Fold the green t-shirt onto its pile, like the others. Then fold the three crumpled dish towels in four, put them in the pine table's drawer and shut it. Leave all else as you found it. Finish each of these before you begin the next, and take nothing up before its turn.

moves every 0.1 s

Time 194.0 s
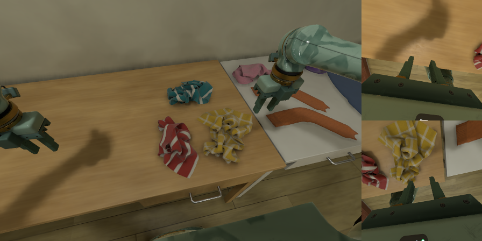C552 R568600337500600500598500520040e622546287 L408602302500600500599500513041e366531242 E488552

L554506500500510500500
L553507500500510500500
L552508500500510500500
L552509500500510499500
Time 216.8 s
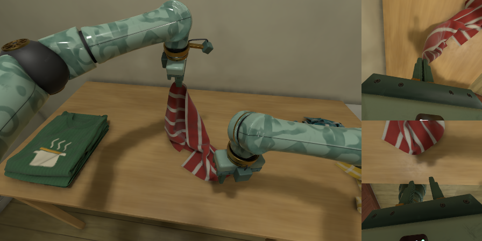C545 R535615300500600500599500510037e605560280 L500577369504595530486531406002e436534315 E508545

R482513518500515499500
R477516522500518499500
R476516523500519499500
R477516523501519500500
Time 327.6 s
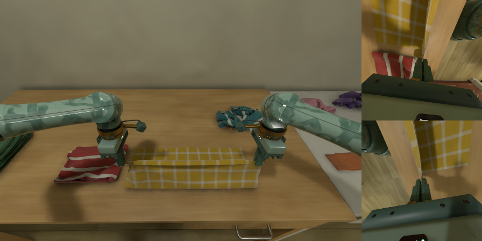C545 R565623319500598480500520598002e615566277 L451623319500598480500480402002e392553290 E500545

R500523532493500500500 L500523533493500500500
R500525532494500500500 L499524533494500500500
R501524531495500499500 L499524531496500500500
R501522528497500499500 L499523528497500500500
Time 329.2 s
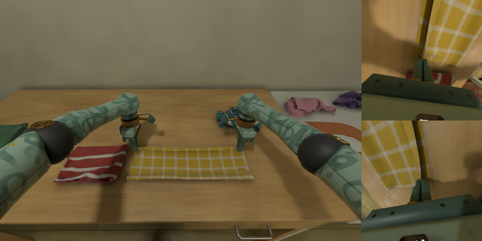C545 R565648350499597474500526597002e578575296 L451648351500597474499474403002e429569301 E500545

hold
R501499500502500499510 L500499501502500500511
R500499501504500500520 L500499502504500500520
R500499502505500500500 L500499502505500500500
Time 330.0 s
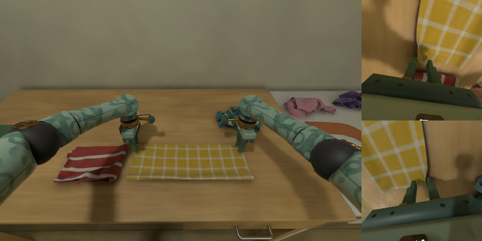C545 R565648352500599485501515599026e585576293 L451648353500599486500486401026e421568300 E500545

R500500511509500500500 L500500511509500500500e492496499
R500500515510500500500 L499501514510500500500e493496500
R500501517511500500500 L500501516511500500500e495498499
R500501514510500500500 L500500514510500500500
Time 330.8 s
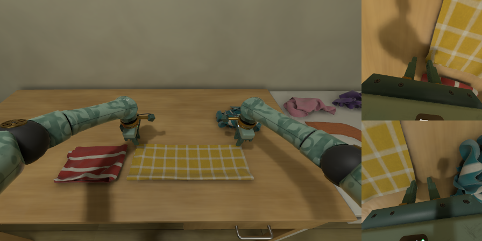C545 R565647361500600508500492600032e590577290 L451647362500600508500508400028e416566299 E500545

R499476499502500501504 L500477498502500500508
R500471498 L500471498
R500471497 L500470497
R500481498500500500500 L500480498
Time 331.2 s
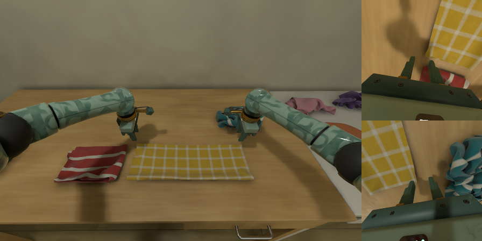C545 R565636361500599511500489599036e595574289 L451636361500599511500511401036e410560299 E500545

R500493499 L500494498500500499500
hold
L500500500
R501497499 L501497499500499500500
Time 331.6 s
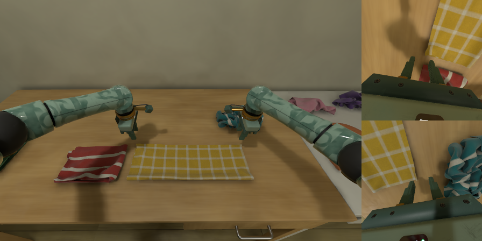C545 R565634360500599511500489599036e596573289 L451634361500599511500511401036e409560298 E500545

R504487494498502500500 L505490495498494500500
R507477489496504500500 L509483491496489500503
R508473486496505500500 L513479488496486500500
R509473486496505500500 L514479488496485500500
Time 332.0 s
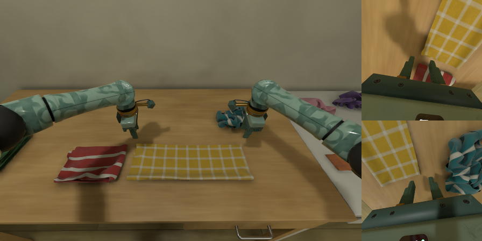C545 R567627357500600507505493600036e600570288 L454628358499600507513507401039e410556300 E500545

R508474486496505500500 L515482488496485499500
R508475486496506501500 L516484489496485499500
R508478486496506501500 L517487489497485499500e507487505
R508480486497506500500 L518490490498484499500
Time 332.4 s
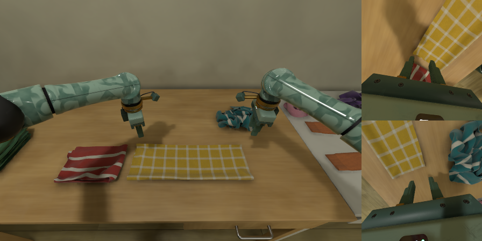C545 R571617351500600502513498599036e606564286 L461622353499600501535502406039e412551301 E500545

R507484486498506500500 L518494490499484499503
R507485486499506500500 L519498490499484499500
R508487486499507500500 L520499490500484500500
R508487486500507500500 L522500490500484500500
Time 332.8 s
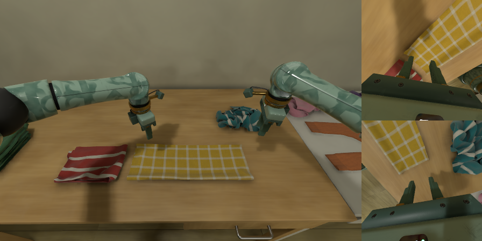C545 R574610345500600500522500597036e611560283 L469620349500600500557500418042e415548303 E500545

R507487487500507500500 L523500491500485500500
R507488487499507500500 L523500491500484500500
R507489486499507501500 L524500491500484500500
R507489486500508500500 L525501491500484499503
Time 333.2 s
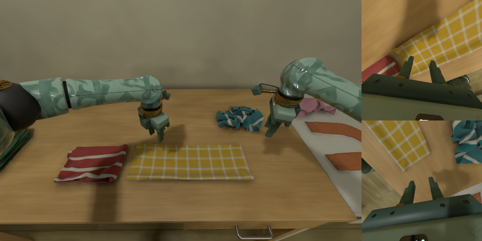C545 R577605339500600500532500595036e617557279 L479621345500600500575501433042e421547305 E500545

R507489486500508500500 L526502490500484499500
R507490487500508500500 L527502490500484500500
R507491486499508500500 L528503491500483500500
R507492486499508500500 L529503492500483500500
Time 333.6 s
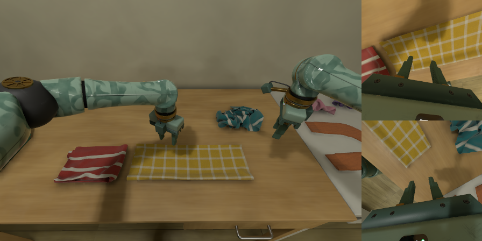C545 R580601334500600500544500590036e621554274 L490622341500600500589500454045e430547306 E500545

R506493486500508501500 L530504492500483500500
R506493486500509500500 L531505491500483499500
R506494486500509500500 L532507491500483499500
R506496486500509500500 L533508491500483500503
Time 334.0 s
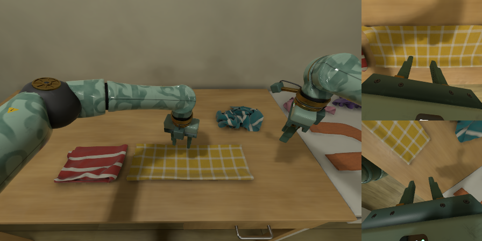C545 R583599328500600501555499583036e625551269 L503624338500600500597500478045e441548307 E500545

R506497486499509500500 L534509491501483500500
R506498486499509500500 L533508492501484500500
R503499491 L520505495501490500500
R501499497500502500500 L507501498
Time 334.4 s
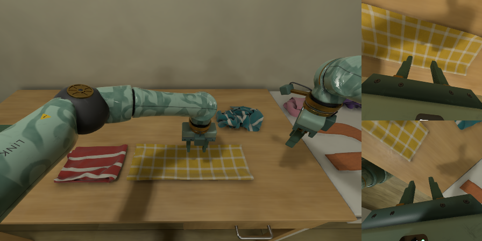C545 R585598323500600500564500577036e628549265 L516628334499600500600501499048e453550305 E500545

R499499500 L500500500500500499500
hold
hold
hold
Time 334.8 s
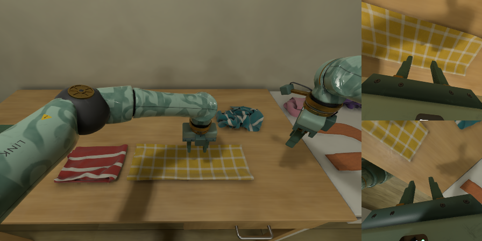C545 R585598323500600500565500576036e628549265 L516628334500600500600500499048e453550305 E500545

B500495500
B500486500
B501476500
B501468500
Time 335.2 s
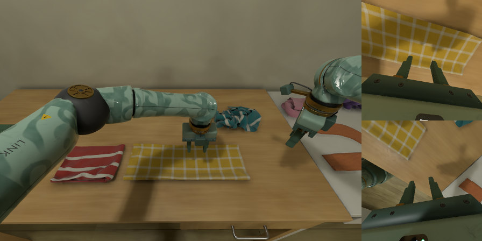C545 R585598323501600500565500576036e629549265 L516628334500600500600500499048e454550305 E500545

B501461500
B501455500
L500499500 B501451500
B501451500
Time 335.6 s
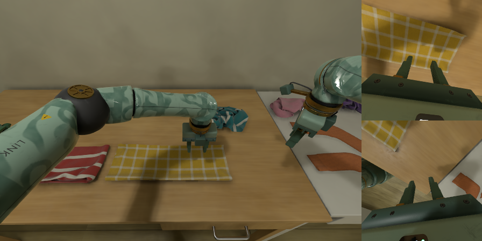C545 R585598323500600500565500576036e628549265 L516628335500600500600500499048e454550305 E500545

B501452500
B501455500
B501461500
B501469500
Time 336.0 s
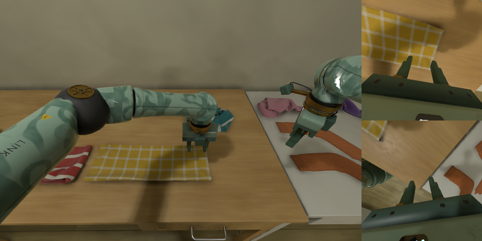C545 R584598323500600500565500576036e627549265 L516628335500600500600500499048e453550305 E500545

B500478500
B500488500
hold
hold
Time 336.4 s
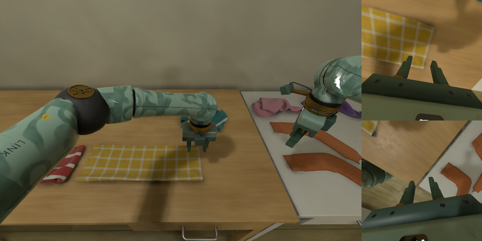C545 R585598323500600500565500576036e627549265 L516628335500600500600500499048e453550305 E500545

hold
hold
hold
hold
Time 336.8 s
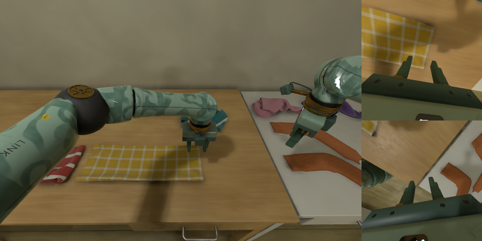C545 R585598323500600500565500576036e628549265 L516628335500600500600500499048e453550305 E500545

hold
L502513498
L504527497500500501500
L505531496
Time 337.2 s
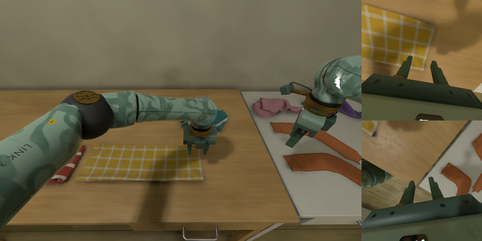C545 R585598323500600500565500576036e628549265 L517633334500600500600500499048e456554304 E500545

L504528497
L503525497
L502523498
L502520499501500501500
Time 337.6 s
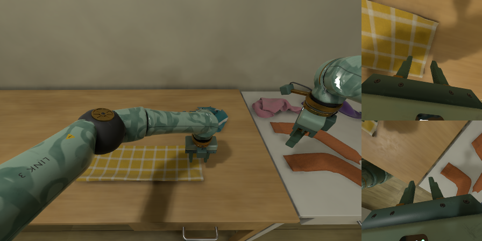C545 R585598323500600500565500576036e628549265 L518645333499600500600501499048e460562301 E500545

L501517499
L501514499
L500512499
L500509499
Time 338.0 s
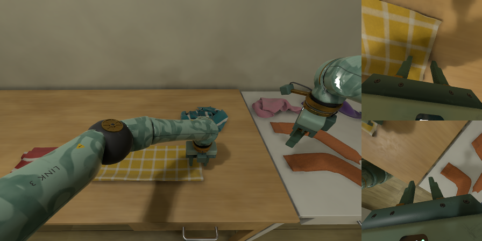C545 R585598323500600500565500576036e628549265 L519651333498600500600502499048e463566298 E500545

L499507500
L499504500
hold
hold
